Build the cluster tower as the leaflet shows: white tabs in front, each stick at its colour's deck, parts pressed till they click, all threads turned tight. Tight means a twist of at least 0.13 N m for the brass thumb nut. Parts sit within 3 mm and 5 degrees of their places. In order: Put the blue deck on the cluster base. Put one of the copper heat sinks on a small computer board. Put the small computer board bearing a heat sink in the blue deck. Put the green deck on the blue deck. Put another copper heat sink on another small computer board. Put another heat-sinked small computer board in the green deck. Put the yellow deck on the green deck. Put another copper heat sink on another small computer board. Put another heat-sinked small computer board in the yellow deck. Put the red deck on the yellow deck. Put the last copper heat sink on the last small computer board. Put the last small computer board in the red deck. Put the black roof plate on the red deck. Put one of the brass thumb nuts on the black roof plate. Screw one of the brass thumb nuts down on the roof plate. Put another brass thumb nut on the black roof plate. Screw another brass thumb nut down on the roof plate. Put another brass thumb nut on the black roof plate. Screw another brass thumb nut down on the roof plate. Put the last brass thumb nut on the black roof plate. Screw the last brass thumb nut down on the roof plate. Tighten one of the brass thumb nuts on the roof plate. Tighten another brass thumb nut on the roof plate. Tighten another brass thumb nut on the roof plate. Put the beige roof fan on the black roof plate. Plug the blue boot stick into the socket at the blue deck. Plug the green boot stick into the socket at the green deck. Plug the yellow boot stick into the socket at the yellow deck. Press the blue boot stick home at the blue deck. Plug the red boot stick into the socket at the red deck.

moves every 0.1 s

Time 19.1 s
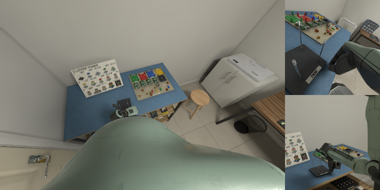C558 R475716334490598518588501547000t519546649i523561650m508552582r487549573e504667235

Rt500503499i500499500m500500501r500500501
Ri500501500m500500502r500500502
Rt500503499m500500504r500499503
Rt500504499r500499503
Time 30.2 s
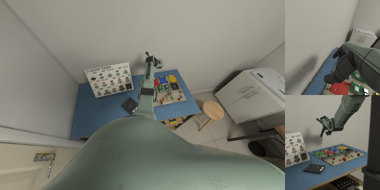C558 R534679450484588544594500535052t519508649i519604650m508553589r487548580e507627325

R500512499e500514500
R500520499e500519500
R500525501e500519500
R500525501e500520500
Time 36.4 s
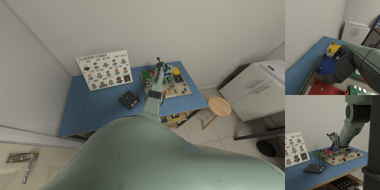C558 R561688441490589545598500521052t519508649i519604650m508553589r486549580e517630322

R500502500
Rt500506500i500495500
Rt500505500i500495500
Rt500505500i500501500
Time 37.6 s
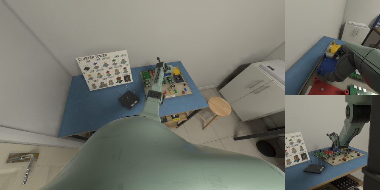C558 R561688441490588546598500521040t521517649i520600650m508553589r486549580e517630322

Rt499504500
Rt499504500
hold
Rt499504500
hold
Rt499504500
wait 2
Rt499502499i500497500
Rt499508499i500491500m500500498r500500498
Rt500514498i501486499m500500496r500500496
Rt500516498i501485499
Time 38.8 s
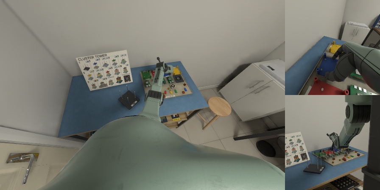C558 R561688441490588546598500521039t521518649i520599650m508553587r487549577e517630322

Rm500500496r500500496
Rm500500496r500500497
Rm500500496r500500497
Rm500500496r500501497
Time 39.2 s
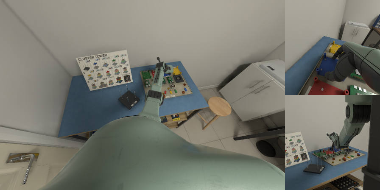C558 R561688441490588546598500521039t521518649i520599650m508553582r487549573e517630322

hold
R501501500m500500496r500501497
R500494500
R500485500m500501497r500501497
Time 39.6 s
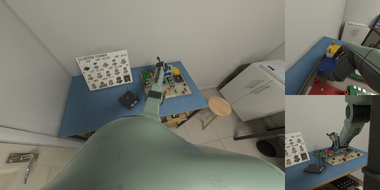C558 R561686440490589545598500521039t520518649i519599650m508553577r486550570e517630321

R500476500
R500474499
R499476500
R500482501
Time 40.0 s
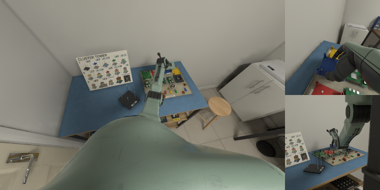C558 R561676441491589546598500521039t520518649i519599650m508554576r486551568e517631321

R500490501
R500497500
hold
hold
R500498500
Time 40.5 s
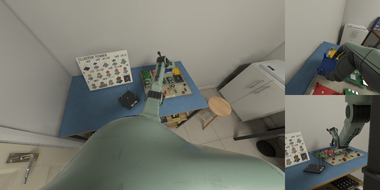C558 R561674441490589545598500521039t520518649i519599650m508554576r486551568e517630321

R500492500e500492500
R500484500e500483500
R500478500e500478500
R500474499e500478500
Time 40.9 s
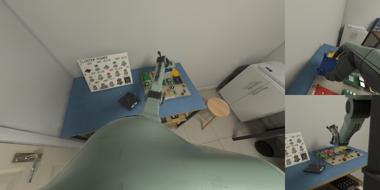C558 R561674441490589545598500521039t520518649i519599650m508554576r486551568e517631321

R500473499e500478500
R500476500e500478500
R500480500e500479500
R499481500e500479500
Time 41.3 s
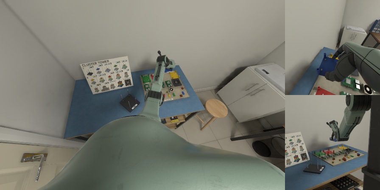C558 R561673441490589545598500521039t520518649i519599650m508554576r486551568e517631321

R499479500e500479500
R500478500e500479500
R500481500e500479500
R500488500e500481500
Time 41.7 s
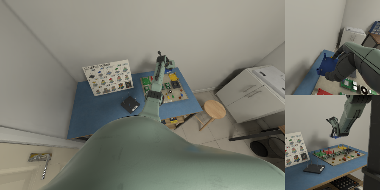C558 R561673441490589545598500521039t520518649i519599650m508554576r486551568e517631321

hold
hold
hold
R500498500
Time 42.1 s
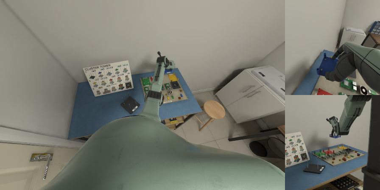C558 R561675441490589545598500521039t520518649i519599650m508554576r486551568e517630321

hold
R498498497
R489497489500498500500
R479496481500496500500
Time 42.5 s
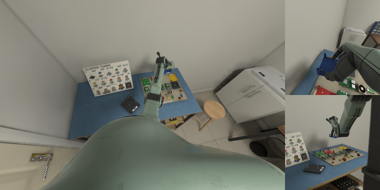C558 R558674437490589545597500523039t520518649i519599650m508554576r486551568e515633319

R472494475500494500500
R468493471500493500500
R466495468500493501500
R464497466500493501500
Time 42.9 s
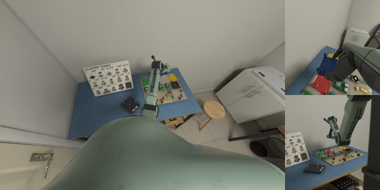C558 R544671424485588545595500532039t520518649i519599650m508554576r486551568e510646307

R462498466499493500500
R462498465499492500500
R462499465500492501500
R462500465500492501500
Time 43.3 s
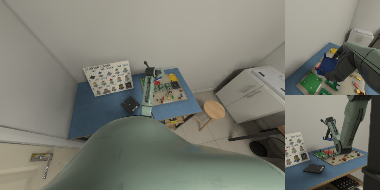C558 R528671409481588543591499542039t520518649i519599650m508554576r486551568e504656292

R462500466499492501500
R462500466499492501500
R462501466499492500500
R462501465500492500500
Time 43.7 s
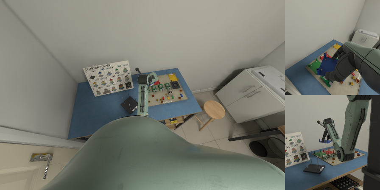C558 R513670396477588540586499551039t520518649i519599650m508554576r486551568e499662278

R462500465500492501500
R462500465499492501500
R463501466499492501500
R462502466499492501500
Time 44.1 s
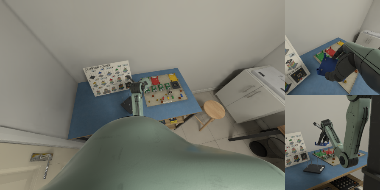C558 R494671378472588537579500561039t520518649i519599650m508554576r486551568e496666263

R462503465500492501500
R462505465500492501500
R463506466499492501500
R464507467499492500500
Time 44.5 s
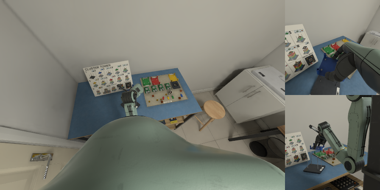C558 R478673363468588534572500570039t520518649i519599650m508554576r486551568e496668250

R468508471499493500500
R475508478500494501500
R485505487
hold
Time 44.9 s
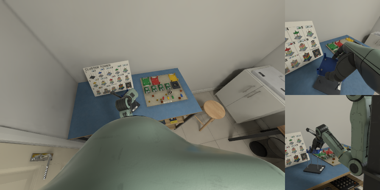C558 R469675355465588532567499574039t520518649i519599650m508554576r486551568e499668241

hold
hold
hold
hold
hold
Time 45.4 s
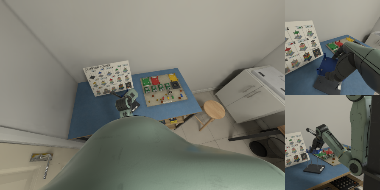C558 R469675355465588532567500574039t520518649i519599650m508554576r486551568e499668241

hold
hold
R499505500499504500500
R498510499499508500500
R498510499500507500500
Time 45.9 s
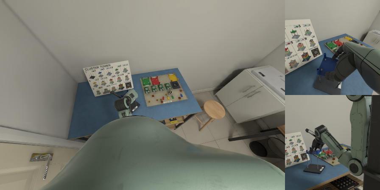C558 R469678355467588533571501570039t520518649i519599650m508554576r486551568e499668241

R499509499
R500508500500501500500
R501508500
R500511500
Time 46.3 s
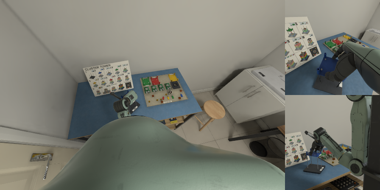C558 R469681355468588534573500568039t520518649i519599650m508554576r486551568e499668240

R500512500
R500508500
hold
hold
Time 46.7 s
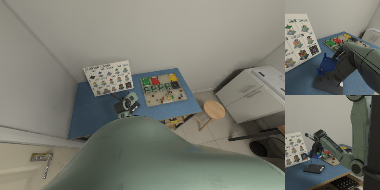C558 R469685355468588534573501568039t520518649i519599650m508554576r486551568e500668239

hold
R498502501495500495500
R497505503489500490500
R496506505487500488500
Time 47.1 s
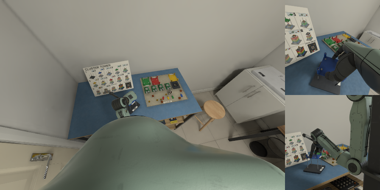C558 R468687355476594525573500568039t520519649i519599650m508554576r486551568e498668244

R496506505487500488500
R496506504486500488500
R496506504486500488500
R496509504488500488500
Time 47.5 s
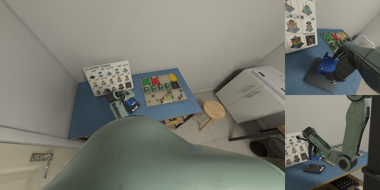C558 R467690356494600505573501568039t520519649i519599650m508554576r486551568e490667258

R497512504490500490500
R498518502494500495500
R499524500
R500526499
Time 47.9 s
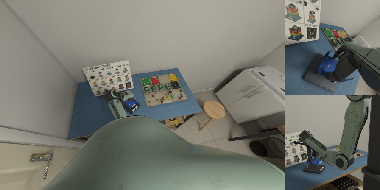C558 R467699356501600498574501568039t519519649i519599650m508554576r486551568e487666262

R500526500501500501500
R500526500501500501500
R500525499501500501500
R500519500
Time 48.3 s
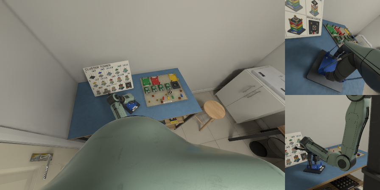C558 R467710356500600499573501568039t519519649i519599650m508554576r486551568e489666259

R500513500
R500507499
hold
hold
R500502500500500500500r500501499
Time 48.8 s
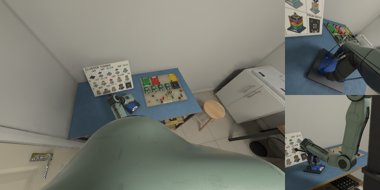C558 R467712356500600499574500568039t519519649i519599650m508554576r486551568e489666259

Rt501509499i501490499m500500503r500500502
Rt500498500i500499500m500498508r500499506
Rt500490500i500505500m500500509r500496509
Rt500488500i500506500m500500507r500497508
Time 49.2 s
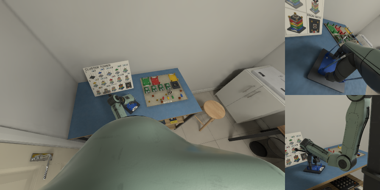C558 R467712357500600500574500568043t519514649i519600650m508553585r487548575e489666259

Rt500488500i500507500m500500506r500499506
Rt500493500i500505500
Rt500499500i500503500
hold
Rt500502500
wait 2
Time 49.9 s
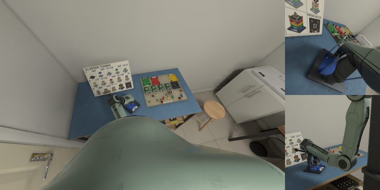C558 R467712356500600500573500568053t519507649i519606650m508552589r487548580e490666259

R501486500
R501470500i500500499
R500459500i500498500
R500454500
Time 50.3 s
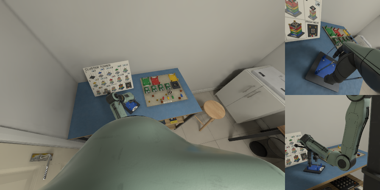C558 R467701356500600500574500568053t519507649i519606650m508552589r487548580e489666260

R499452501
R501452501
R505453501
R513457500499499500500i500499500
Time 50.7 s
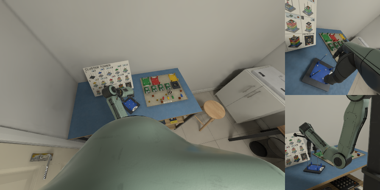C558 R468681356500600500573500568053t519507649i519605650m508552589r487548580e485665267

R529468501499498500500t500504500i500495500
R545480501500498499500t500508500i500492500
R553490501t500510500i500490500
R554498501500502500500t500510500i500490500
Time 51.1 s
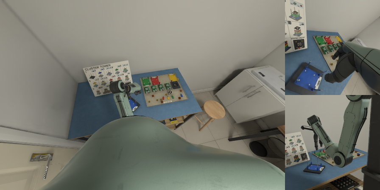C558 R485671357500600499572501570041t519514649i519597650m508552589r487548580e489665268

R553507501500506500500t500510500i500489500
R552514501500509499500t500510500i500489500
R550521501500512499500t501510500i501489500
R547526501501514499500t500510500i500494500
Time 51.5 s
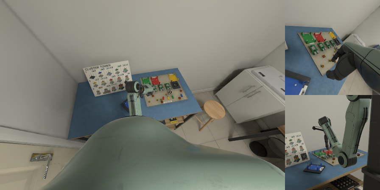C558 R508676357499600499580502560022t519526649i520583650m508552589r487548580e495666265

R546529501501514498500t500503500i500495500
R545531501500515498500t500504500i500497500
R544532501500516499500t500502499i500496499
R544532501501515499500t501508498i501492498m500500498r500500498
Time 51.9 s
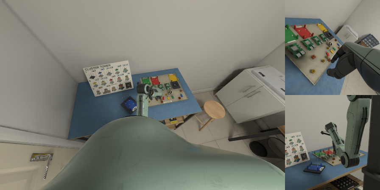C558 R528689358499600499591501541014t519532649i520578650m508552589r487548580e498666263

R544532501501515499500t500502500i500501500m500500501r500500501
R542531501501515499500i500502501m500500501r500500501
R536526501501513499500r500500501
R527520501500510498500
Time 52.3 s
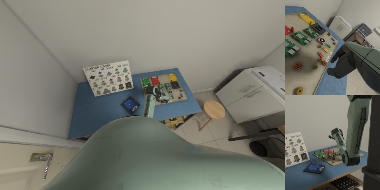C558 R546702358499600499598502521012t520534649i521578650m508552590r487548580e501665266

R515511501
R504503500501502499500
hold
hold
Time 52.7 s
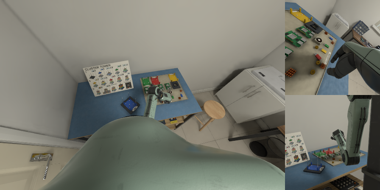C558 R550705358500600500599500516012t520534649i521578650m508552590r487548580e502665267

hold
hold
hold
R499508506
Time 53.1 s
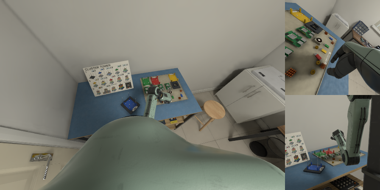C558 R550705358500600500599500516012t520534649i521578650m508552590r487548580e502665266

R499516512
R499518512
R499515509500499500500
R499513504
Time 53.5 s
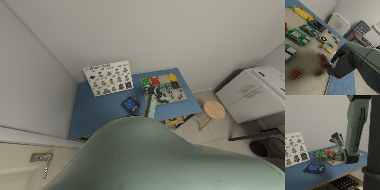C558 R549713363500600499599500517012t520534649i521578650m508552590r487548580e503664269

R499511501
R499507499
hold
R500501500
Rt500503500i500497500
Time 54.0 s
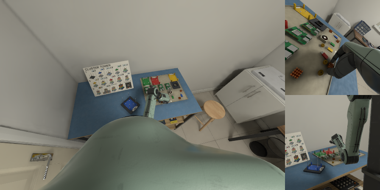C558 R549715363500600500599500517012t520534649i521578650m508552590r487548580e503665270

Rt500506500i500494500
Rt500506500
Rt500505500i501493500
Rt500503499i501494498
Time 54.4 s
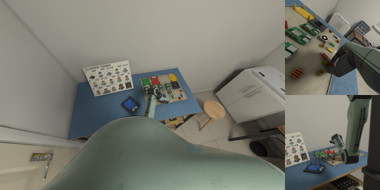C558 R550715363500600500599500517006t520539649i521575651m508552590r487548580e503665270

Rt501508497i502489496m500500497r500500498
Rt501514495i502484494m500499496r500500496
Rt501516495i502484495m500500496
Rm500500496r500500496
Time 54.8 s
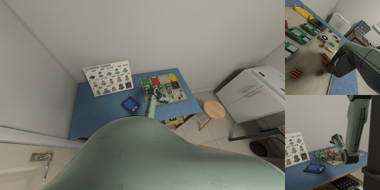C558 R549715363500600500599500517004t519539648i521573650m508552586r487548576e503665269

Rm500500496r500500497
Rt502515495m500500496r500500497
Rm500500496r500501497
hold
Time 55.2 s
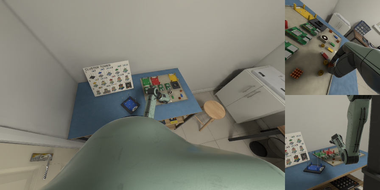C558 R549715363500600500599500517004t519540648i521573650m508552581r487549572e503665270

R500499500t503518495i503481494m500500496r500501497
R500488501500499500500t504527490i505472489m500501497r500501497
R499476503500497500500t504529489i505471488
R497475507500491500500t504530488i505471487m500501498r500501498
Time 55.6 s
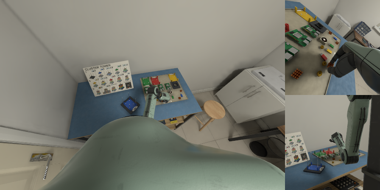C558 R549710363500600500598500519004t519540648i523572650m508553577r486550569e503664270

R495479512500485500500i503470487r500502499
R494486515500483500500
R493492516500483500500t510528489i499470486
R493495517500482500500
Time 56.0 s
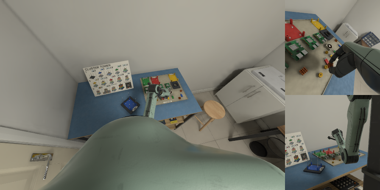C558 R547703369500600500591500542002t515542647i526572651m508554576r486552568e503664271

R493496518500482500500
R493497517500482500500t511529489i503471487
R493498517501482500500
R493499517501482500500
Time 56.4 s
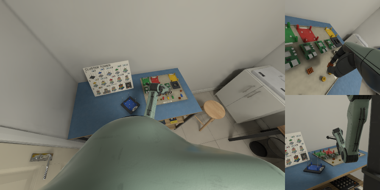C558 R543702377501600499575500566004t522540648i521572650m508554576r486552568e504664273

R493499518500482500500
R493499518500482501500t502530488i505472488
R493499518501482501500
R493500517501482500500
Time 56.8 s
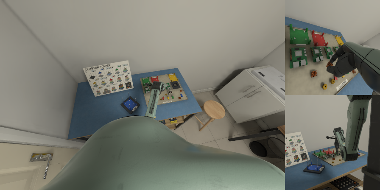C558 R540702385500600499554501584004t523540648i527572651m508554576r486552568e506662276

R493500518501482500500i500470486
R492500518500482501500
R492501518500483501500t508529488
R493501518501483500500i504471488
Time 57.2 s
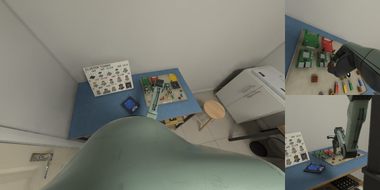C558 R537702393501600499529501596004t521540648i521572650m508554576r486552568e508660282

R493501517501482500500
R493501517500482501500
R493502517500482501500
R493505517501482500500t503529488i505470487
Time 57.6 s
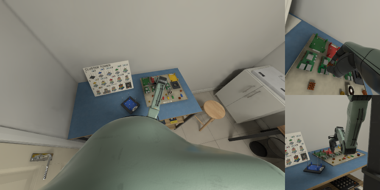C558 R533703401501600499502501600004t524540648i522573650m508554576r486552568e512656290

R493508516501483500500
R494512512500486501500
R496514509500490501500t502529489
R498510505500495500500
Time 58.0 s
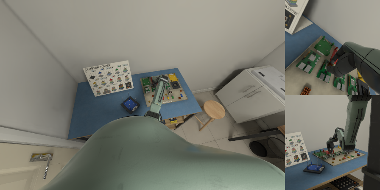C558 R531708407500600499480501598004t524540648i521573650m508554576r486552568e515652297

hold
R500500499501500500500
hold
Rt501529488
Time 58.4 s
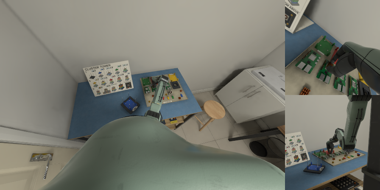C558 R531709407501600500479500598004t523540648i521573650m508554576r486552568e515652297

hold
hold
hold
hold
